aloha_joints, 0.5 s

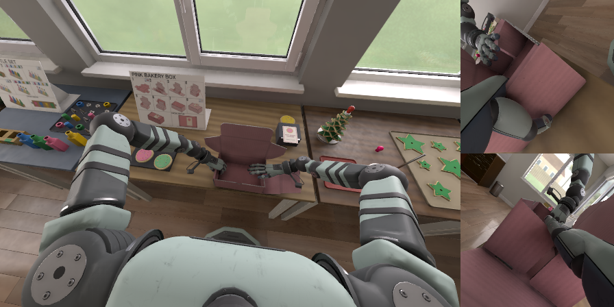R joints 75 33 41 69 -22 -50 -103, 431 -113 23, -19 42 -89, 3 90 42, 24, tips 44 88 62, 22 120 82, 3 129 86, -15 124 77. L joints 92 28 34 88 1 -21 -115, 442 113 18, 1 -1 -100, 4 100 -1, 5, tips 14 -31 102, 18 -48 104, 4 -49 104, -10 -58 101. Torso joints 755. Base. Head 7 58. Camera 116 7 734, 53 7 -85, 12 -99 0
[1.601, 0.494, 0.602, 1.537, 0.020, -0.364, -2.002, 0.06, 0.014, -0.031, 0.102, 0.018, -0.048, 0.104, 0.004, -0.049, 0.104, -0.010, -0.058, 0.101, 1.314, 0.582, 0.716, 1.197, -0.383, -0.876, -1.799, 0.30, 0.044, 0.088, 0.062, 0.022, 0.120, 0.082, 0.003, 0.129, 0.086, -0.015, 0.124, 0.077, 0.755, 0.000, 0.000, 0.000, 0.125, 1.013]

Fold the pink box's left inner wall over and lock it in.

[1.609, 0.493, 0.595, 1.554, 0.030, -0.352, -1.992, 0.00, 0.014, -0.038, 0.101, 0.018, -0.046, 0.103, 0.004, -0.048, 0.104, -0.010, -0.058, 0.101, 1.315, 0.584, 0.708, 1.208, -0.380, -0.867, -1.805, 0.33, 0.048, 0.085, 0.064, 0.022, 0.120, 0.082, 0.003, 0.129, 0.086, -0.015, 0.122, 0.081, 0.753, 0.000, 0.000, 0.000, 0.124, 1.012]
